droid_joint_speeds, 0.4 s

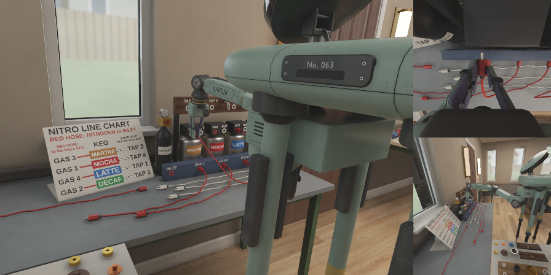R joints 45 108 -88 63 103 -92 20, 871 -123 962, 14 0 -99, 0 -100 0, 19. Torso joints 601. Base. Camera -226 467 1271, 83 -49 -25, -50 -87 5

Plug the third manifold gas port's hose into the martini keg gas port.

[-0.10, -0.02, -0.01, -0.16, -0.03, -0.02, -0.07, 1.00, 0.000, 0.000, 0.000, 0.000]
